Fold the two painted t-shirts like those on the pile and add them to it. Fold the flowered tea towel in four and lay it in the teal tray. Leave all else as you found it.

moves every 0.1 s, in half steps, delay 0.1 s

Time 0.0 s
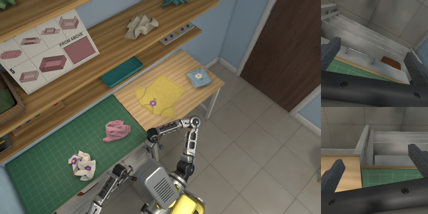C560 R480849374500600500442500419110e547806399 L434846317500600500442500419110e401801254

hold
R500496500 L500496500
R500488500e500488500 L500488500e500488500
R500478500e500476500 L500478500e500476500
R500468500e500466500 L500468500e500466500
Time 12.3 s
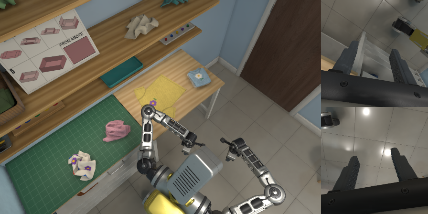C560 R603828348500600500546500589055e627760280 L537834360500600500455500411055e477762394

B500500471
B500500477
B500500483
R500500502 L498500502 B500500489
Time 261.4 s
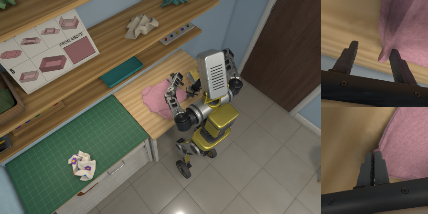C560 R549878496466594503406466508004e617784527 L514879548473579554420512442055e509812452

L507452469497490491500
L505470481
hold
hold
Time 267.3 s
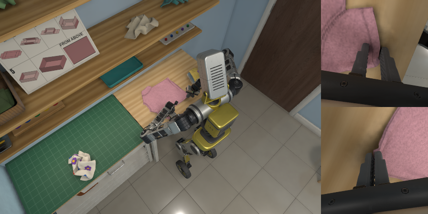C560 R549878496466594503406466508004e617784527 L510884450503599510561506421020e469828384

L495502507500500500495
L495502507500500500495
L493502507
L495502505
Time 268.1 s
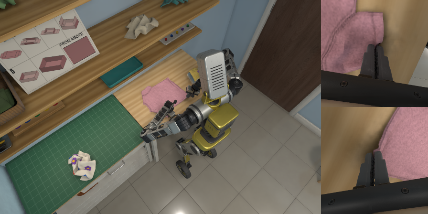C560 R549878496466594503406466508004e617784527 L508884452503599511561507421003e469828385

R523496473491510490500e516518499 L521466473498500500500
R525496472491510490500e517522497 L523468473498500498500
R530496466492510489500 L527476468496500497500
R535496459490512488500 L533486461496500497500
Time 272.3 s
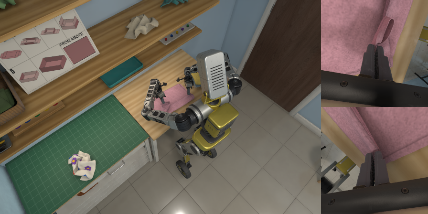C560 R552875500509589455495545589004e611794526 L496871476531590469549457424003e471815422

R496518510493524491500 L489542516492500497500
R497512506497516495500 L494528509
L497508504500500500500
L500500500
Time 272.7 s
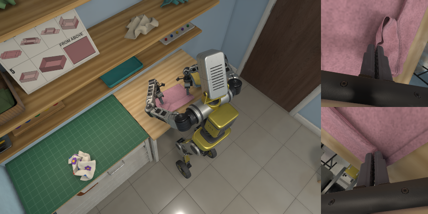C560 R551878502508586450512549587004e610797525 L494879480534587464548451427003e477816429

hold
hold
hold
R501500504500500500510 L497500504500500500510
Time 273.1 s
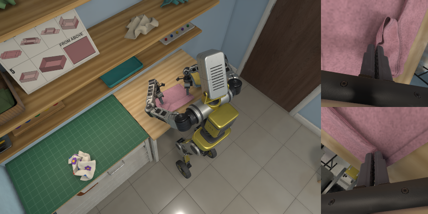C560 R551878502508587451512548587004e610796525 L494879480534587464548452427003e476816429

R501500508500500500523 L495502507500500500523
R500502510 L494502509
R500502514 L492500513
R497498530503494507500 L481498527504500503500
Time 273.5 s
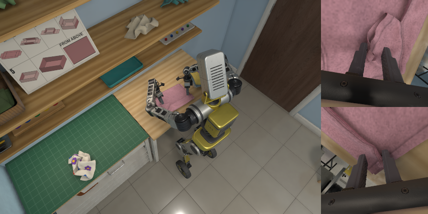C560 R551879503508587451512548587027e610797525 L493879481534587464548452427026e477816430

R497494546508486513503 L473494540509500506504
R495488542512482514500 L478486535513500508500
R492480527514482514504 L486478524515500510504
R489474518514482514500 L487474516515500510500
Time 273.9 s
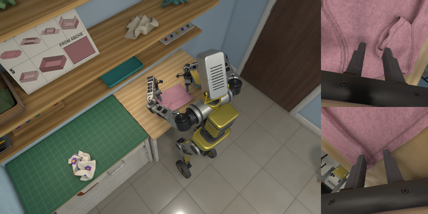C560 R550877511505590457499543590034e611795525 L489877489530591470550459423034e479813435

R489474518514482512504 L489472516515500508503
R489474518514482512500 L489474516515500508500
R492476515512484512500e508478503 L490476515513500508500
R494486509509490508500e502484502 L492484509507500505500
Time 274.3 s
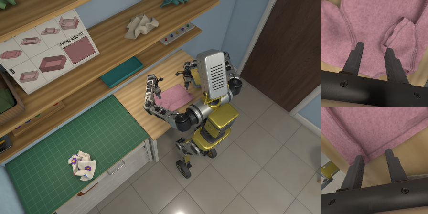C560 R547871515500594467483533593038e613791526 L486871492523595481552471420037e475811431

Re502494500
hold
R502500500
hold
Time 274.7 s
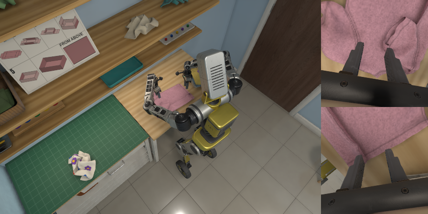C560 R547870516499595469479530593038e613789527 L486870493522596483552474419037e474809431

hold
R483492517508490503503 L493494517507500505504
R466486535515480508506 L486486534513500508507
R459482542516476511500 L483482542515500508500
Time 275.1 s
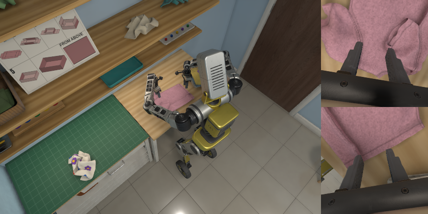C560 R545869519499596473474526593044e612789527 L485869495519597486553478418044e474809431

R461484542517476509504 L481482542515500508503
R461482542519478509500 L481482542515500510500
R461482542518478511503 L481482542515500510504
R459482542518476511500 L483484542515500510500
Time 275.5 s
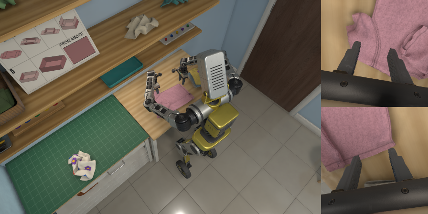C560 R537866527496599484459513590048e606787526 L481866503513599495554489417047e475806434

R463484539517478509500 L484484538515500508500
R476490524511488506500 L490490523509500506500
hold
L500500502
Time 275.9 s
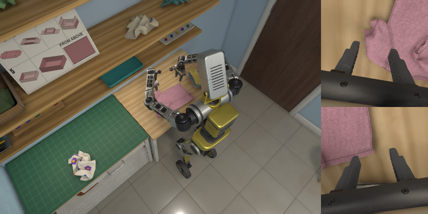C560 R530862534491599494446500584051e602785525 L478862511507600505554500416051e476804436

R502500500500500500500
hold
R500502500
R500510500e496504499 L500510500e500516500
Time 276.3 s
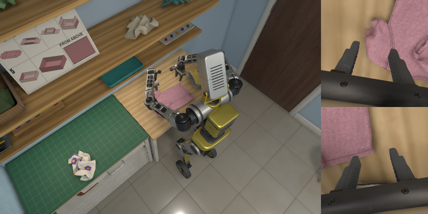C560 R530862534491599494446500584051e602785526 L478862511507600505554500416051e476804436

R500526498e498520500 L500528500e500532500
R500540498e500540500 L500542500e500544500
R500546500e500546500 L500544500e500546500
R500540502e500542500 L502540500e500542500
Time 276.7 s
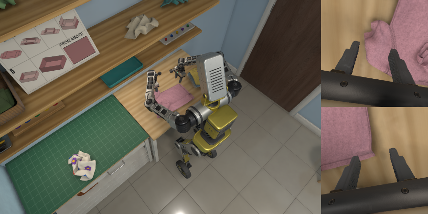C560 R530868534491599494445500584051e602790526 L478868511507600505554500416051e476809436

R500526500e500528500 L500526500e500526500
hold
hold
hold
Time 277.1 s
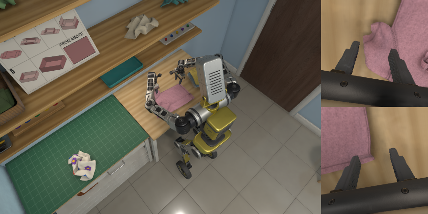C560 R530874534491599494446500584051e602796526 L478874511507600505554500416051e476815436

hold
hold
R502506498496500497500 L487506496497500495500
R502510498495500495500 L471510493493500493500
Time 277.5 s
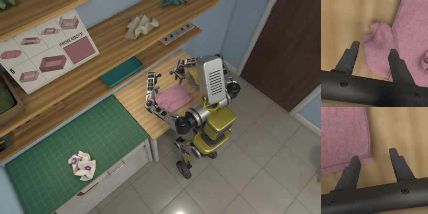C560 R530874534491599494446500584051e602796525 L478874511508600504554500416051e476815436

R502512498493498495500 L465512492491498492500
R502512498492500497500 L467512493493500493500
R502522498494500497500 L481520495497500495500
R500530498 L492530499
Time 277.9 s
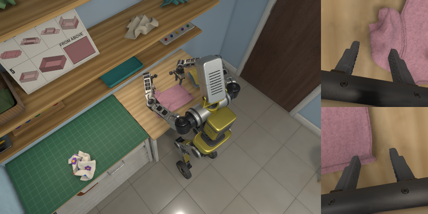C560 R531877534495599489446507584051e600798525 L470877509514599499554492417051e479814439

R500534500 L500534500
R502532500502500500490 L502530500500500500489
R505520497 L503520496
R503506492500500500490 L503508492500500500489
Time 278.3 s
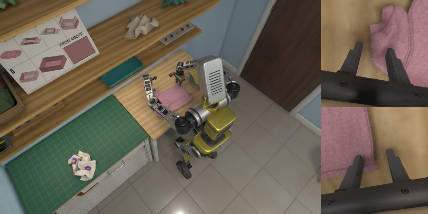C560 R531883534495599489445507583041e599802524 L470883509514599499555491417040e481816441

R506502491 L504502490
R508502491500500500490 L506502491500500500490
R508500491 L508502491
R506500491500500500490 L506500489500500500490
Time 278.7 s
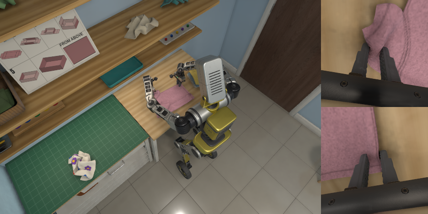C560 R532884532495599489445507583021e600802524 L472884507514599499554491417020e479818438

R506500491 L506500489
R506502491500500500495 L506502491498500500495
R506502491500500500495 L508502491498500500495
R505502493 L508502491500500500500
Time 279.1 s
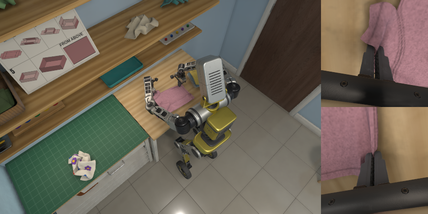C560 R533884530495599489445507583003e601802525 L473884505514599498554491417004e477819436

R503500494
hold
hold
hold
R503490496502500502500 L503486494500500502500
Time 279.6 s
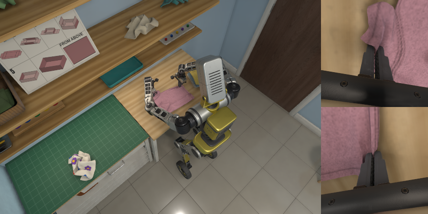C560 R534884529495599489445507583003e602801525 L474884504514599499554491417004e476819434

R505480493 L506468489
R505476493504500503500 L508456489502500502500
R505476493506500503500 L508456487501500504500
R508480491509500506500 L513462480507500507500
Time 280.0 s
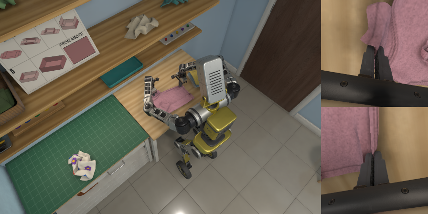C560 R535881528494599490445505583003e605799526 L475878502512599499555492417004e473818431

R510482485513500508500 L519466471513500508500
R511484484515500508500 L522468467515500508500
R508486485515500510500 L522470467515500508500
R511490484516500511500e522480504 L524480463516500511500
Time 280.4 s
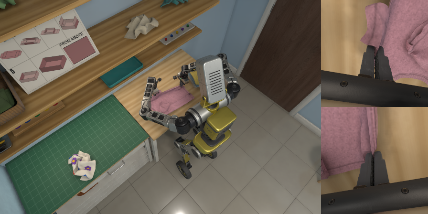C560 R536877525489599498445496583003e610795527 L478871497507600506555501416004e466817421

R513494482518500511500 L527490460518500511500
R511496482518500513500 L527496460518500511500
R511498482518500513500 L526498462518500513500
R511502484518500511500 L524508463516500513500
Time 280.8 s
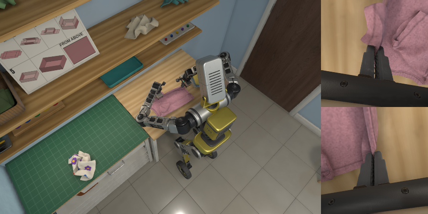C560 R539875522481598511446480582003e615792527 L483867489498598519554517418004e461818409

R511508484518500511500 L522516465516500511500
R511510484516500511500 L522522465516502511500
R510510485516500511500 L522520467516502511500
R508510489516500511500 L518520475515500508500
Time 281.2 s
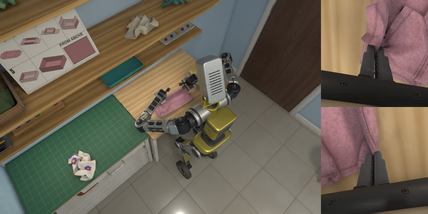C560 R541876517471592525449463578003e618794527 L489870480488594533551534421004e459820400

R506512491515500508500 L513520482513500506500
R505512493513500508500 L513522484511500508500
R503512492513500508500 L511520484509500508500
R503508496507500505500 L506512489505500505500
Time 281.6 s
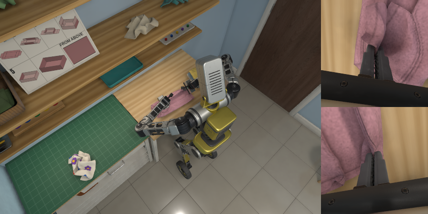C560 R543878515465587535452451573003e619799527 L492874476483589543549545425004e460824393

R500502498
L500500500
hold
hold
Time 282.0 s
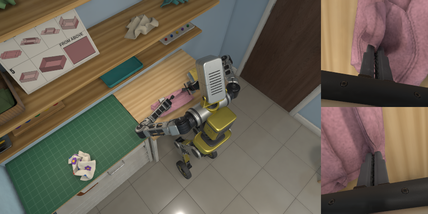C560 R543879515463585538453447571003e620801527 L493876474481587545548548427004e460825392

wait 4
R503502494 L503504496
R508506489502500500510 L506508491502500500509
R508506489 L508506489
R506502491500500500514 L508502489500500500514
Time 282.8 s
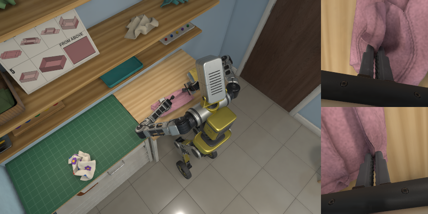C560 R544880514463584539453447571013e620801526 L494877473481587545548548427013e460825391

R506500491e498498500 L506502491
R506500491e498494502 L506502489
R508500487496500499500 L511500480498500498500
R513500482492500497500 L519500471494500497500
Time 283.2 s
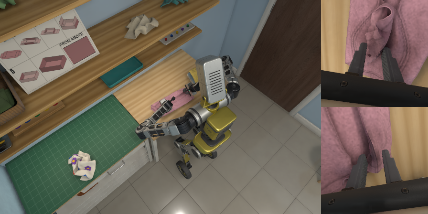C560 R545880512463584538453447571027e619801527 L495877471481587545548549427027e460826390

R513498480493500495500 L521500469494500497500
R513494482493498493505 L521496471493498495505
R513478482493492491500 L517480481490490488500
R515460484496484487509 L516462490486482484506
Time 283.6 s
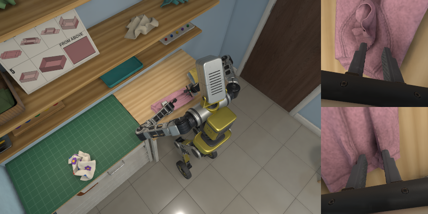C560 R548880508465587534452452573027e620800527 L499877465483589542549545425027e460826388

R516452488496480485500 L517452497483480479500
R514454488496480487500 L516454499483482479500
R508472491497488491500 L510472500490488488500
hold
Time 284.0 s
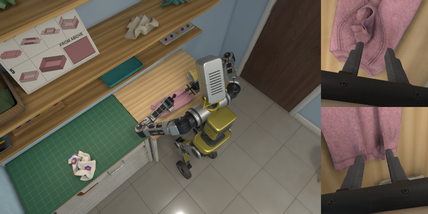C560 R551870504470592527438460567038e623792527 L503867463492595529565528429038e460824394

R500500500
hold
L500500500
hold
R502500500500498500500 L502498502500498500500
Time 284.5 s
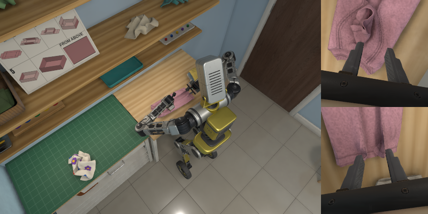C560 R552869504471592526436461566038e623791527 L503866463492596528567526430038e460823395

R508496499503488496500 L509496518497488495500
R515492496507478493503e506480499 L516492537495476491503
R517490495510472491500 L521488544494470489500
R517490495510472491504 L523488544494470489500
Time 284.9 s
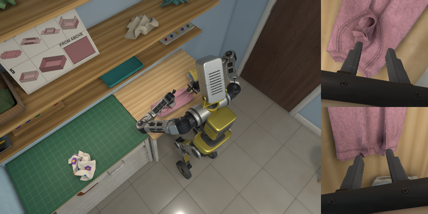C560 R553868504471592526430461560039e624789527 L505865467493597525573522436041e461825400

R519492495508472491500 L525488545494470489500
R519492495508472491500 L525488545494470489504
R517490495510472491500 L523488544494470487500
R517490495510472491504 L523488544494470487500
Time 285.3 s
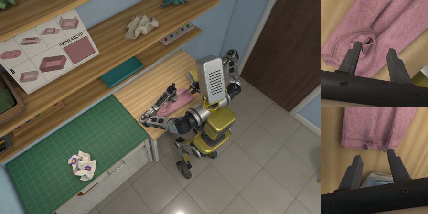C560 R558866503472592526415463538043e627785526 L511862478497598518589511456045e466827414

R519490495510472491500e517494497 L523488544494470489500e523492548
R519492495510474491500e521502497 L523488544494470489504e519480548
R517492497508474491500e519502497 L523488546494470489500e521484546
R514492498508472489500e521502497 L523490544494470489500
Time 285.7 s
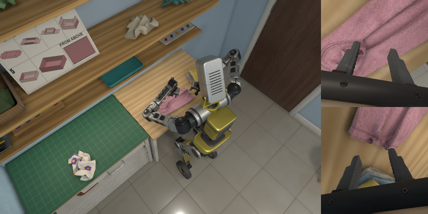C560 R562864501472592526407467516047e631784525 L516860488503599513597500478049e471825424

R507498497510472491500e508508499 L530498541495470493500
R501504496510472491503 L532506540495470495500
R497506495510472491500 L534510538495470495500
R496504497511472492500 L536508538495470495500
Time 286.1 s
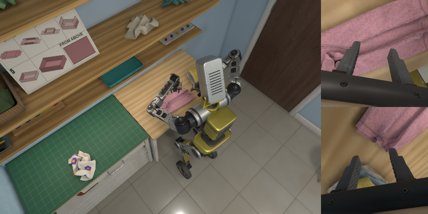C560 R563863501473592527404473494050e632785525 L523860497506599509600494501049e479825434

R496504497511472492500 L536508538493470495500
R494506497510474491500e487506504 L536510538493470495500
R494506497510474491500 L536510538495470495500
R495506495510472491500 L536510538495470495500
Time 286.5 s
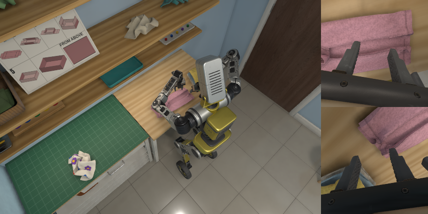C560 R562864500473592528406481472050e629785526 L531862505508600505597491524049e488824442

R495506495510472491500e488508502 L536508538495470495500
R494506497510472491500e492516501 L536508540494470497503
R496506497510472491500 L536508540494470497500
R496504497509474493500 L535508536495472495500
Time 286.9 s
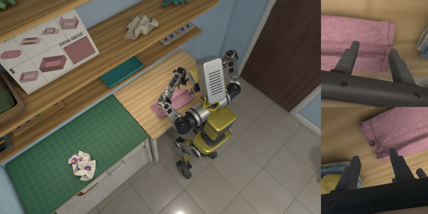C560 R561866499473592529413490451050e626786526 L539864514510599502588490546052e499823449

R496502499507484495500 L521504522496482497500
L507502507
R500500500
hold
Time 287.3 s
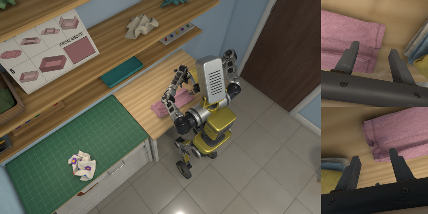C560 R560866499472591530418494443050e624786526 L542865518511599501583490555052e506821453

hold
hold
L468502483498500498493
L437504465494500497487
L424506457492502499500
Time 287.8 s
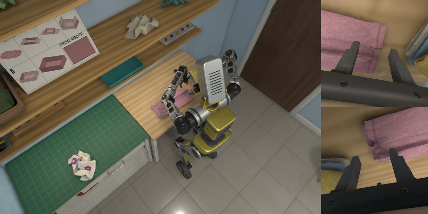C560 R560866499472591530418494443050e624786526 L542865517512599501583490555051e503822451

L426504458492502499493
L426504460492500499500
L426506460492500499494
L426506460494500499500e448498461
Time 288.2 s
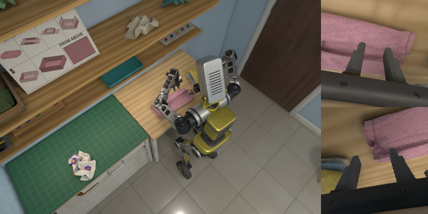C560 R560866499472591530418494443050e624786526 L525866508513599496583491555032e490825444

L426504458494500499494e444486460
L426504460492500499500e449484463
L429508460492500499500e453484464
L445520465e461488465
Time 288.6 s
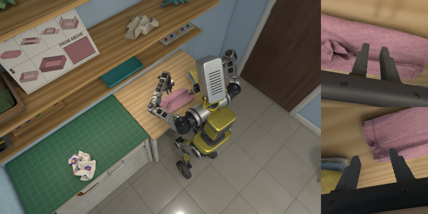C560 R560866499472591530418494443050e624786526 L509867499514599491583493556020e479823435

L461532467
L471540469
L475540470
L494528463
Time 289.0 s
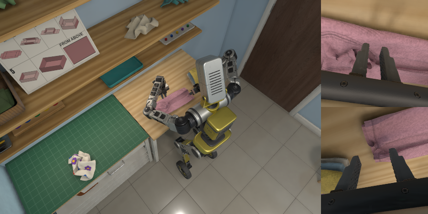C560 R560866499472591530418494443050e624786526 L497873491514598489583494556020e472823427

L515514456
L525504456
L525500457
L525500457
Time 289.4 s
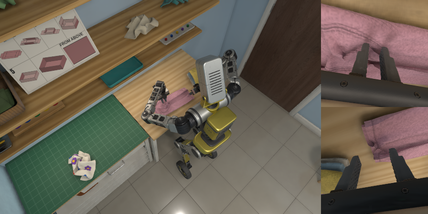C560 R560866499472591530418494443050e624786526 L499877482514598489583494556020e469826419

L527502458
L527502458
L525500457
L525500457
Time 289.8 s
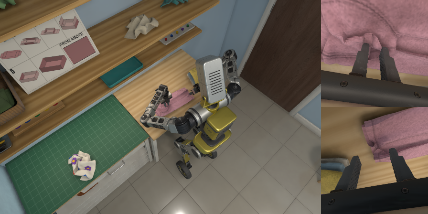C560 R560866499472591530418494443050e624786526 L505877473514598489583494556020e467828413

L526498462498500500503
L524478480502500500500
L522458500508500503504
L521450509510500504500
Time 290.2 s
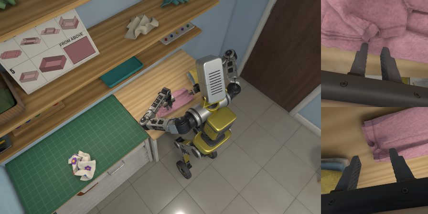C560 R560866499472591530418494443050e624786526 L510876465514598490583494556023e466829409

L521452509508500503500e496478522
L513470506e495482515
hold
hold
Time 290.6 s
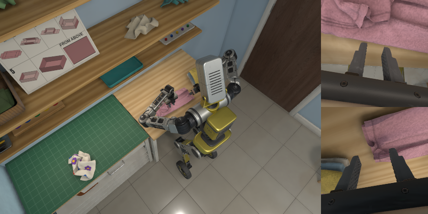C560 R560866499472591530418494443050e624786526 L514866467511599495583493556027e465825413

hold
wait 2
L519502533502500500503
L536504565502500500507
L544506576502500500500
